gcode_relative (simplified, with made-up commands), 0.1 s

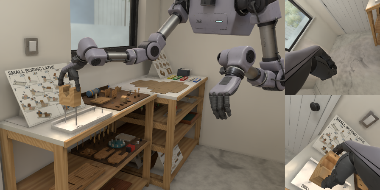R 652 -321 206, -2 -2 -100, 46 -89 0, 86, tips 15 -4 124, 25 97 125, 5 98 125, -12 43 56, -28 40 51. L 345 322 213, -3 16 -99, -100 5 4, 0, tips 15 -41 124, 21 -51 125, 5 -50 125, -11 -51 122, -29 -52 109. Base. Camera 1068 859 493, -56 -79 -25, -82 57 4

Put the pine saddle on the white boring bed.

T1 G91 G1 X0.0 Y0.1 Z-10.0 A0.0 B0.0 C0.0 S71.6
